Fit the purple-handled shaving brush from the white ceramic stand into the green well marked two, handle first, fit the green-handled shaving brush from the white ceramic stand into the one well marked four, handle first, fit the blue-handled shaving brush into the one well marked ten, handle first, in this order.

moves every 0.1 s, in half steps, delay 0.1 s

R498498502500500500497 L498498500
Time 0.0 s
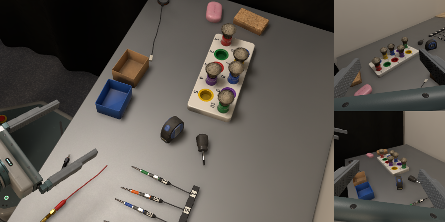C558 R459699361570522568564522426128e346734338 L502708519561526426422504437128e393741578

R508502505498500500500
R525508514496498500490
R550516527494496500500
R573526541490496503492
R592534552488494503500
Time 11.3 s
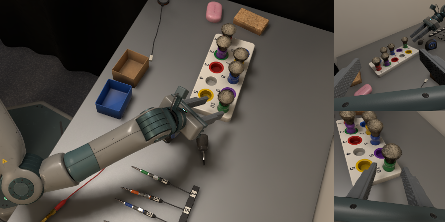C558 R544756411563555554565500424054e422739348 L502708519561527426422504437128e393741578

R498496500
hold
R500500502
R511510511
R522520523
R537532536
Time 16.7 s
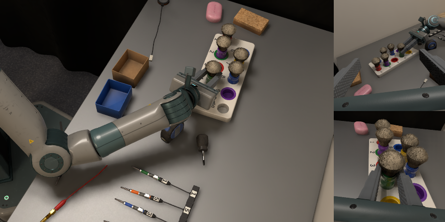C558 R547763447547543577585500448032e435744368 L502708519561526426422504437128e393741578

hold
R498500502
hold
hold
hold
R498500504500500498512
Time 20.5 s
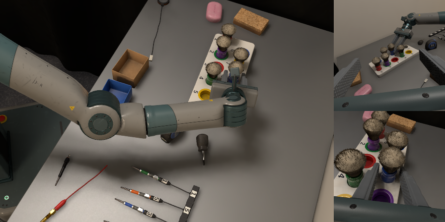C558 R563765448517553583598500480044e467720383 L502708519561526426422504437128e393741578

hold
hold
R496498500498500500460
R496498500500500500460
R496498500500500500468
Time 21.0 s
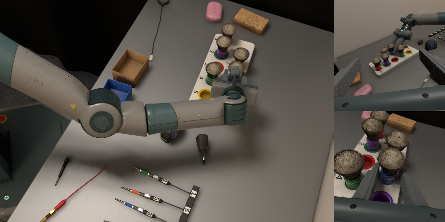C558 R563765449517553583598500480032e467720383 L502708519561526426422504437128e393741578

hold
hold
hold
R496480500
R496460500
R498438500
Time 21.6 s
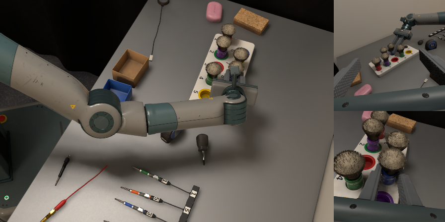C558 R563763449517553583598500480032e467720382 L502708519561527426422504437128e393741578

R496430494500502500500e503492486
R488436471500510500500
R478452443500520500500
R468474412502532500500
R461490392502538500500
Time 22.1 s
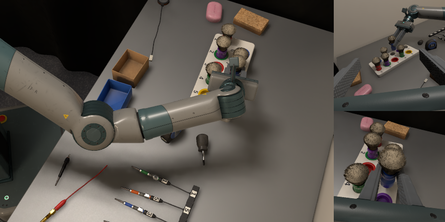C558 R561752441525554580595500470032e460724371 L502708519561526426422504437128e393741578

R458502387502540500500
R463510396502536498500e408538420
R473522428502526498500e433530454
R483530459e461524483
R493526484500506500500
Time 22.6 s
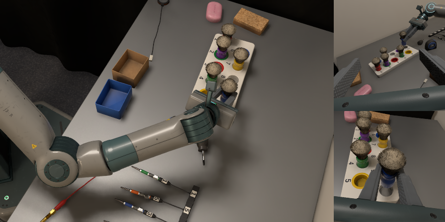C558 R554755422544553573586500449032e442731355 L502708519561526426422504437128e393741578

hold
R498502500
hold
hold
hold
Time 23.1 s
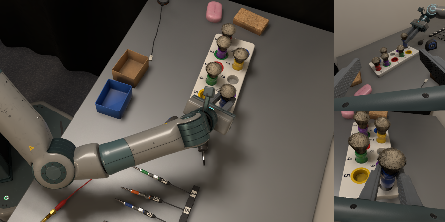C558 R554758421544553572585500448032e441732355 L502708519561527426422504437128e393741578

hold
hold
R498496504
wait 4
R496506500
R496518498
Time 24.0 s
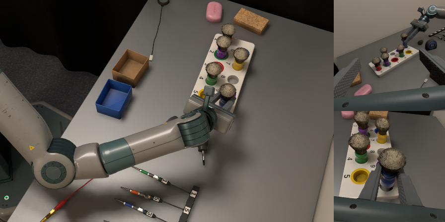C558 R554758421544553572585500448032e442732355 L502708519561527426422504437128e393741578

R496528498
R498530500
R498530500
R496528500
R496518500
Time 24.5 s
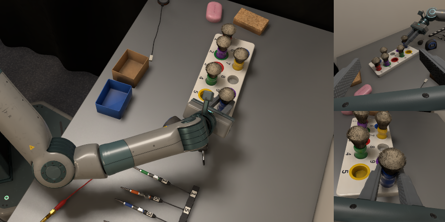C558 R554764421544553572585500448032e441734356 L502708519561527426422504437128e393741578

hold
R498500500
hold
hold
R498500500500500500525
hold
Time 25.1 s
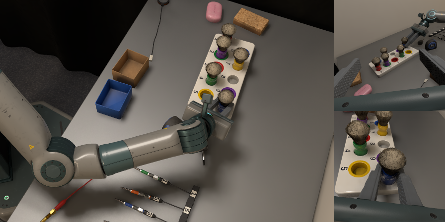C558 R554765421544553572585500448032e440735357 L502708519561526426422504437128e393741578

hold
hold
R494490494
R487482483
R478470465
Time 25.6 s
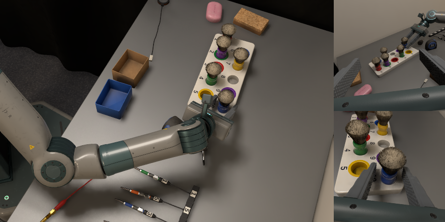C558 R554765421544553572585500448057e440734356 L502708519561526426422504437128e393741578

R466460448
R458446439
R455436433
R455426433e468472442
R457416433
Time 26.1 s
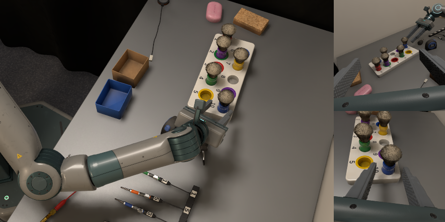C558 R547756409545553572585500448057e433730343 L502708519561526426422504437128e393741578

R458414437
R460414443
R465426452
R473444464
R482462477
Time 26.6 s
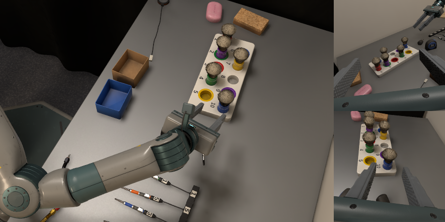C558 R539739396545553572585500447057e427722332 L502708519561526426422504437128e393741578

hold
hold
hold
hold
hold
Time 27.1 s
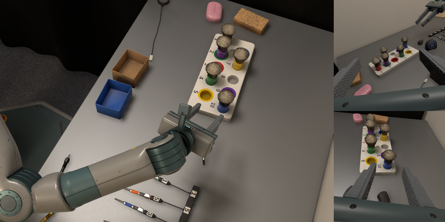C558 R537736394544553572585500448057e426721330 L502708519561527426422504437128e393741578

hold
hold
hold
hold
hold
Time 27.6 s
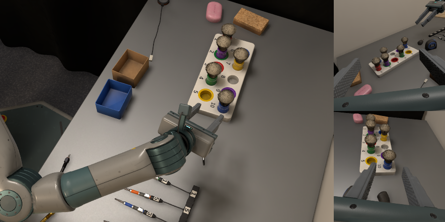C558 R537736394544553572585500448057e426721330 L502708519561527426422504437128e393741578

done
